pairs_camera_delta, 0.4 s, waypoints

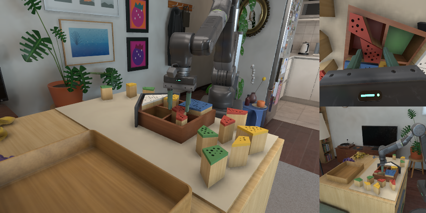R 70 3 737, -2 94 34, -94 -14 31, 54. Base. Camera 354, 2 -94 -35

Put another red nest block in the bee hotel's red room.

position x=+51 y=-28 z=-5 rotation rx=+0.0 ry=-0.4 rz=-0.2 grip=+36 | base forward=+0 left=+0 turn_left=+0.0
